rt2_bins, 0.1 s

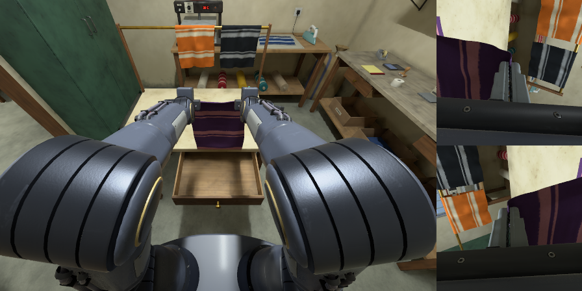R 586 -100 1134, 88 0 -47, -47 1 -88, 2. L 586 106 1135, 89 0 -47, 47 0 89, 2. Base. Head 0 50. Camera 50 0 1509, 64 0 -77, 0 -100 0

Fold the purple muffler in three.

0 126 128 123 128 130 128 255 126 128 123 128 130 128 255 128 128 128 128 128
